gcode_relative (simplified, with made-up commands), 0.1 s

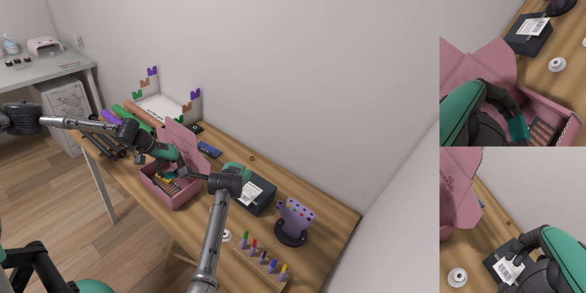R 578 -256 184, 15 8 -98, 89 41 17, 31, tips 15 24 124, 24 70 126, 6 70 125, -10 40 66, -21 39 59. L 538 -36 112, 0 -1 -100, -87 49 -1, 30, tips 14 -20 125, 24 -64 126, 6 -66 125, -10 -43 56, -22 -42 51. Base. Camera 182 -531 761, 59 47 -66, 66 -75 5

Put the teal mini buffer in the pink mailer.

T1 G91 G1 X0.0 Y0.0 Z0.0 A0.0 B0.0 C0.0 S31.0
T2 G91 G1 X1.6 Y0.2 Z-3.6 A0.0 B0.0 C-0.2 S15.8
